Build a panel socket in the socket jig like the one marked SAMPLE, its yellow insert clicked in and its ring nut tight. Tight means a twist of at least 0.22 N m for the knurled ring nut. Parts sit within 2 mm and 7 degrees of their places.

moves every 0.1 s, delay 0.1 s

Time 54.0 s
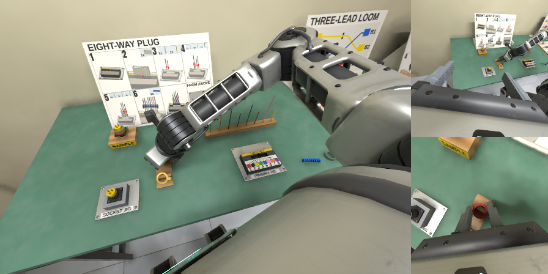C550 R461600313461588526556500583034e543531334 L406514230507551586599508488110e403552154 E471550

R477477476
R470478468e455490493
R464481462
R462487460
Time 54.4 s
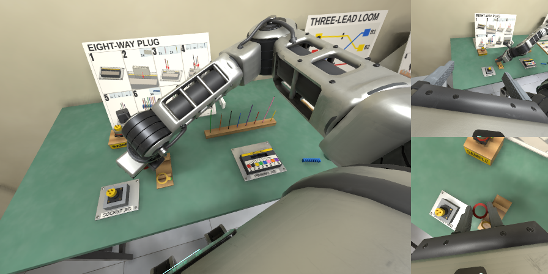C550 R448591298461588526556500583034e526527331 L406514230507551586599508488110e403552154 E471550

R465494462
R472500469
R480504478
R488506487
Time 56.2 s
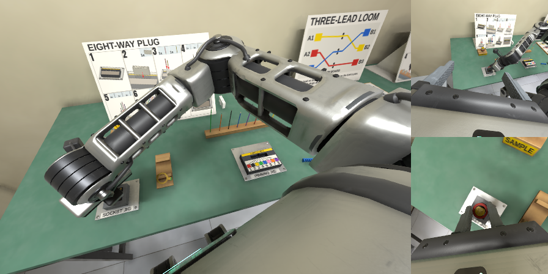C550 R436598286463590523556502583034e507533322 L406514230507551586599508488110e403552154 E471550

R500507500
R500505500
hold
hold
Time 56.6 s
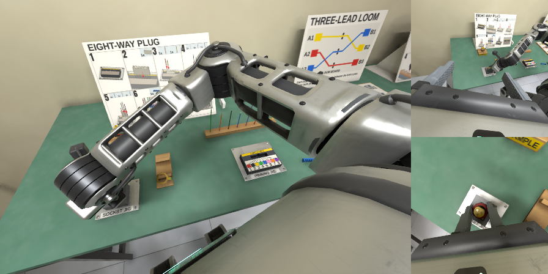C550 R436601286462590523556502583034e507535322 L406514230507551586599508488110e403552154 E471550

R500501500500500500509
hold
hold
hold
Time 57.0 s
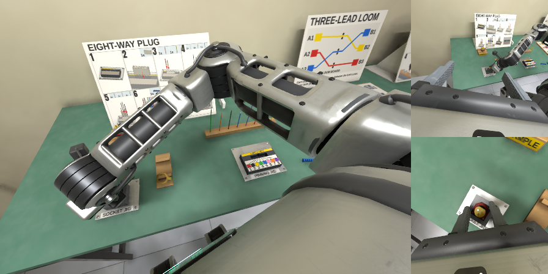C550 R436601286462590523556502583042e507535322 L406514230507551586599508488110e403552154 E471550

hold
R500498500
R500494500
R501487500500499499500
R503482500500496498496
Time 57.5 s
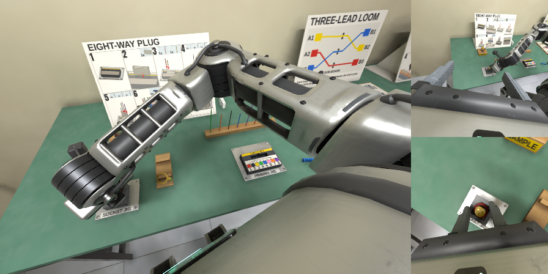C550 R436598285463590523555502583043e507533322 L406514230507551586599508488110e403552154 E471550

R507481500499489496500
R512484500498481493496
R518488500499472489500
R524493501500466486494
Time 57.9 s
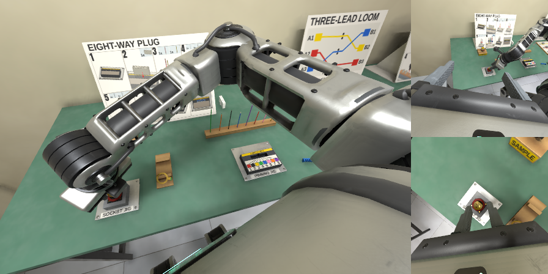C550 R441591285468594512531498595035e512527326 L406514230507551586599508488110e403552154 E471550

R527497501501461484500
R528499502503459483495
R529501503506459484500
R529502504508458485495
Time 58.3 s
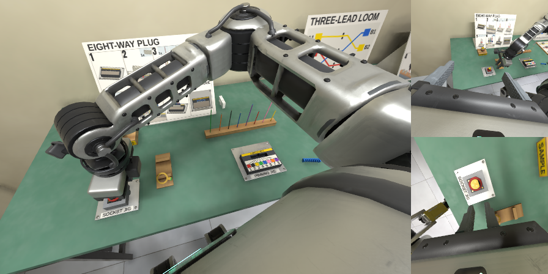C550 R455591286489599504464493593018e517522328 L406514230507551586599508488110e403552154 E471550

R529503505510458486500
R527504506512458488500
R526505507514459491500e498483497
R525505508515459493500e499482497
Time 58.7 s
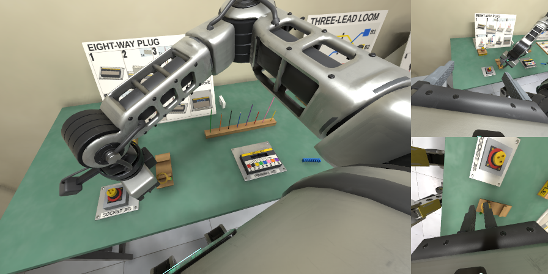C550 R465592289499599517420489559019e516516327 L406514230507551586599508488110e403552154 E471550

R522506508515461495500e500488498
R519508507514465497503e500492498
R514510506511472499500
R509510505508480500495
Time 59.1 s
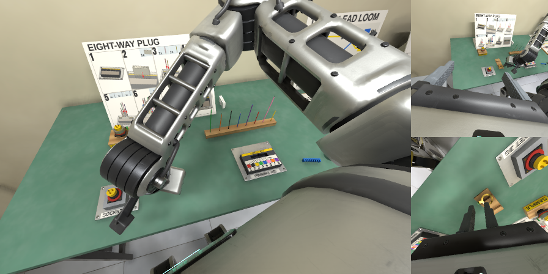C550 R474595292490593534401486508022e516512326 L406514230507551586599508488110e403552154 E471550

R505508504505489500500
R502506503502496500500
hold
R500501501500500500500
